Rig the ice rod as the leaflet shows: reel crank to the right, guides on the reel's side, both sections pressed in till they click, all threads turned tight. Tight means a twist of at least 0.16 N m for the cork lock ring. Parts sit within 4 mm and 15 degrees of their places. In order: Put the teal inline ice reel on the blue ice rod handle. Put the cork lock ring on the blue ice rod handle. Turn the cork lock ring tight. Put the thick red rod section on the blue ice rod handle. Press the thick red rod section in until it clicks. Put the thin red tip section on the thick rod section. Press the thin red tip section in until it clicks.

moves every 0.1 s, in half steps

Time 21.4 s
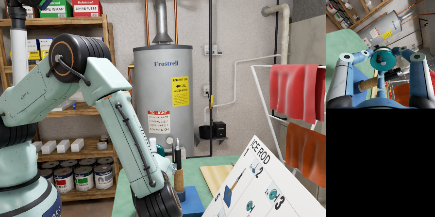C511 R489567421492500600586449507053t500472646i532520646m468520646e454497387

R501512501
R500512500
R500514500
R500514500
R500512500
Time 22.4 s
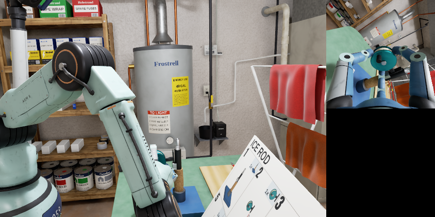C511 R490572421493500600586449506053t500472646i534519647m469522646e456501386

Ri475493492m520488493
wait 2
Rt500506498i487496497m511494497
Rt500501500i500499500m501500500
R499500499t500498500i502501500m498501500
Rt500496500i503502500m497502500
Rt500484500i508505500m491504500
Rt500483500i506504500m489503500
Rt500489500i501501500
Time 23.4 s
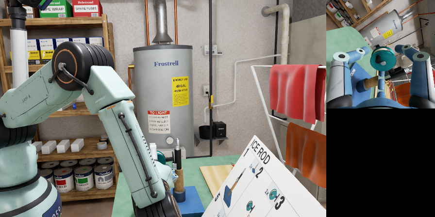C511 R490572421493500600586449506074t500458646i541523647m462524646e456501386

Rt500497500m492501500
R500498492
R502496473
R503488456499496499500t500510500i491495500m510495500
R504478445492492494500i491495500
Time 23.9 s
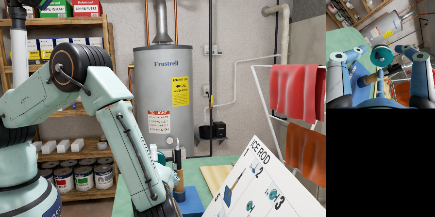C511 R490571415491501600586449508075t500457647i538521647m456524646e455501383

R502474446481486488500t500505500i495498500m511495500
R502478455465476480500t500501500i498499499m501500500
R513480464457468480500t500506499i492496498m506497499
R531478471451464485500t500502500i498499500m504498500
R550470481447466492500
